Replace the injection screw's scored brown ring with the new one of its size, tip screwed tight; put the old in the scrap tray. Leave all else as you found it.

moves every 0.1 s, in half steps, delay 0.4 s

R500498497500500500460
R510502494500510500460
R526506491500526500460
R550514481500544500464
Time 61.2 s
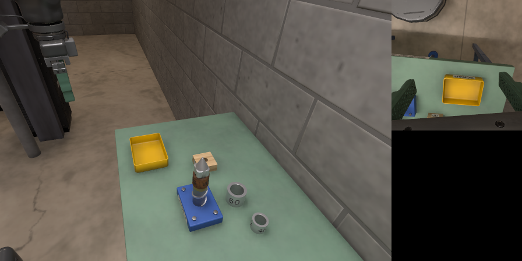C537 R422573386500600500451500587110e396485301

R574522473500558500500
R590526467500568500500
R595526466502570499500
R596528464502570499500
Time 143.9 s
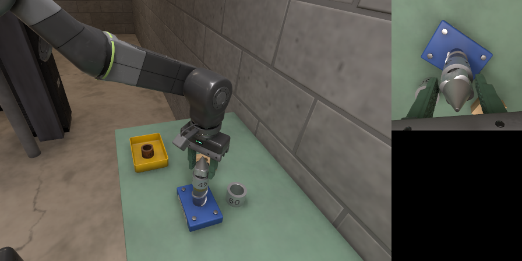C537 R510613356500600500406500535049e442504319

R499498498502392499460
R497498500502432499460
R497498497500474500460
R499498498
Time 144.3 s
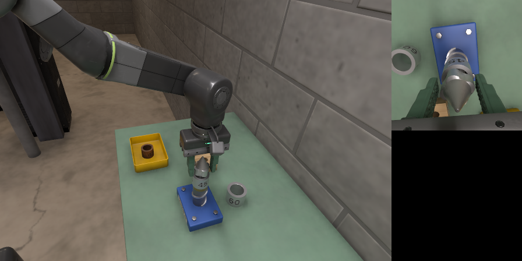C537 R510613356499600500418499443049e442504319

R499500498500500500460
R499500498500500500490
R499500498500508500490
R499500498500548500490
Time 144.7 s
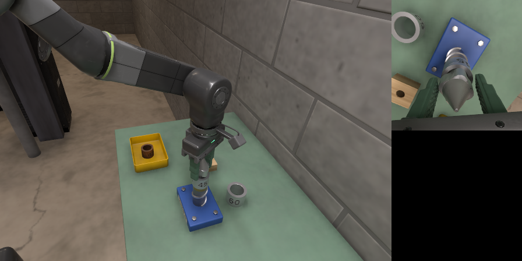C537 R510613356500600500439500420037e442504319

R499500498500592500500
R499500498500612500500
R499500498500616500500
R499500498500616500500
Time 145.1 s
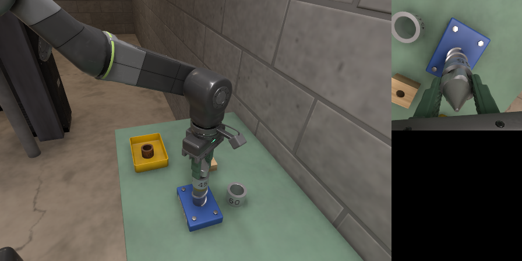C537 R510613356500600500435500424037e442504319

R499500498500616500500
R499500498500616500500
R499500498500618500500
R499500498500618500500
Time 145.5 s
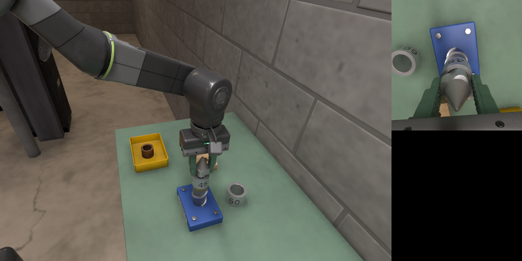C537 R510613356500600500400500495037e442504319

R499500498500616500500
R499500498500616500500
R499500498500616500500
R499500498500618500500
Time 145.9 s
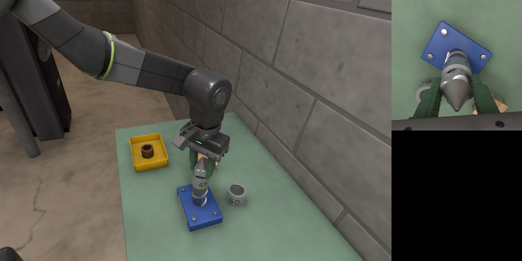C537 R510613356500600500431500572037e442504319

R499500498500618500500
R499500498500616500500
R499500498500616500500
R499500498500616500500
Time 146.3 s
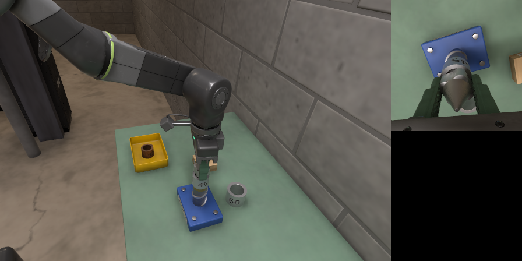C537 R510613356500600500509500600037e442504319

R499500498500616500500
R499500498500618500500
R497500497500618500500
R497500497500616500500
